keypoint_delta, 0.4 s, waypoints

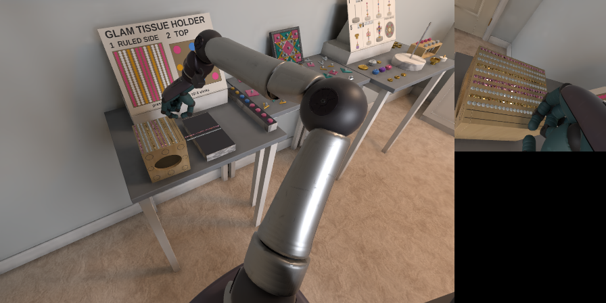R -147 424 569, 4 100 2, -100 4 -3, 0, tips 17 35 107, 18 58 108, 7 43 74, -10 40 66, -21 39 60. Base. Camera 579, 0 71 71, 100 0 0

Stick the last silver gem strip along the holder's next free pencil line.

R537523530484502493497500509t500500500i500500500m500500500r500500500l500500500 B500500500
